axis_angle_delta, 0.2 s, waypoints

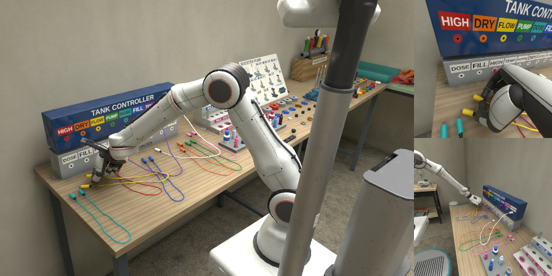R 727 293 21, 24 38 -89, 84 -54 0, 0, tips 25 52 155, 26 80 157, 9 62 94, -14 58 85, -30 58 76. Base. Camera -294 652 746, 66 -60 -46, -65 -76 6

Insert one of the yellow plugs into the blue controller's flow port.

position: -0.5 -0.8 2.0; rotation: -0.01 0.01 -1.00 8.5; gripper: 0.0; thumb: 0.1 0.9 -0.4; index: 0.2 -0.9 -0.5; middle: 0.0 0.1 -0.4; ring: -0.1 0.1 -0.4; little: 0.0 0.0 -0.2
base: 0.0 0.0 0.0
